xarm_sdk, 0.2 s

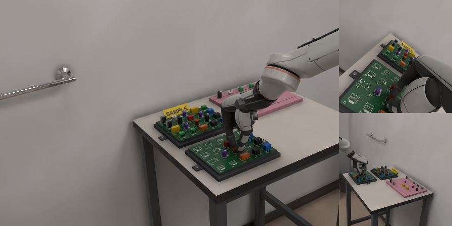R 588 208 49, 4 2 -100, 100 3 4, 0, tips 22 52 176, 23 81 178, 9 65 89, -14 61 80, -32 60 72. Base. Camera -234 803 654, 81 -39 -44, -47 -88 -8
arm.set_servo_cartesian([588.0, 208.1, 48.6, 177.6, -1.0, 91.6])
arm.set_gripper_position(0)
arm.move_thumb(21.8, 52.0, 176.3)
arm.move_index(22.5, 81.4, 178.2)
arm.move_middle(9.5, 64.6, 89.2)
arm.move_ring(-14.4, 60.9, 79.6)
arm.move_little(-31.6, 59.6, 72.3)
base.move(0.0, 0.0, 0.0)

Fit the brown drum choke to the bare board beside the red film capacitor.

arm.set_servo_cartesian([588.2, 208.1, 49.7, 177.4, -1.1, 91.6])
arm.move_thumb(21.8, 51.0, 176.3)
arm.move_index(22.5, 82.4, 178.2)
arm.move_middle(9.4, 64.6, 89.0)
arm.move_ring(-14.5, 61.1, 80.0)
arm.move_little(-31.0, 59.7, 72.4)
base.move(0.0, -0.1, 0.0)
